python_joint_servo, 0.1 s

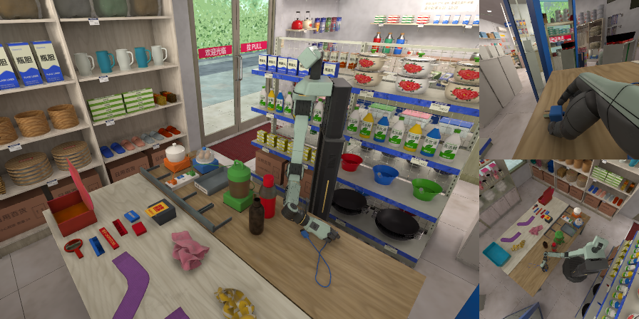R joints -82 30 61 63 -85 -33, -65 585 25, -66 -33 -68, -57 80 16, 27, tips 19 24 149, 19 88 151, 8 52 89, -13 48 80. Torso joints 576. Base. Camera 293 1626 1043, 10 -86 -49, -99 -11 -1
arm.servo_j([-1.423, 0.522, 1.069, 1.108, -1.490, -0.583])
arm.gripper.move(0.027)
arm.move_thumb(0.019, 0.024, 0.149)
arm.move_index(0.019, 0.088, 0.151)
arm.move_middle(0.008, 0.052, 0.089)
arm.move_ring(-0.013, 0.048, 0.080)
torso.move(0.576)
base.move(0.000, 0.000, 0.000)

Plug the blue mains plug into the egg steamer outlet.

arm.servo_j([-1.399, 0.550, 0.932, 1.234, -1.485, -0.664])
arm.move_middle(0.008, 0.052, 0.090)
